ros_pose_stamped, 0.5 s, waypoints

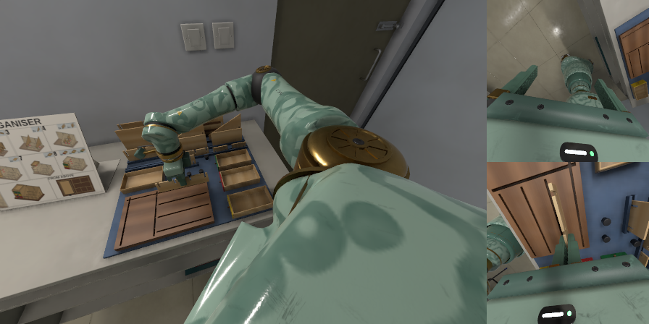R 453 -272 98, 1 1 -100, 71 -71 0, 3. L 402 219 361, 0 0 -100, 0 -100 0, 110. Base. Head -62 46. Camera 110 -71 542, 33 -61 -72, -88 -48 0
right_pose: {position: {x: 0.4529, y: -0.2719, z: 0.0982}, orientation: {x: -0.924, y: -0.384, z: -0.004, w: 0.002}}
right_gripper: {position: 0.0033}
left_pose: {position: {x: 0.4022, y: 0.2188, z: 0.3610}, orientation: {x: -1.000, y: 0.000, z: 0.001, w: 0.000}}
left_gripper: {position: 0.1100}
base: {forward: 0.0000, left: 0.0000, turn_left: 0.000}
head: {pan: -1.075, tilt: 0.800}

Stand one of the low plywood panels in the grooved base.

right_pose: {position: {x: 0.4242, y: -0.2232, z: 0.0814}, orientation: {x: -0.922, y: -0.388, z: 0.001, w: 0.001}}
right_gripper: {position: 0.0000}
left_pose: {position: {x: 0.4024, y: 0.2189, z: 0.3609}, orientation: {x: -1.000, y: 0.000, z: 0.001, w: 0.000}}
base: {forward: -0.0002, left: -0.0001, turn_left: 0.000}
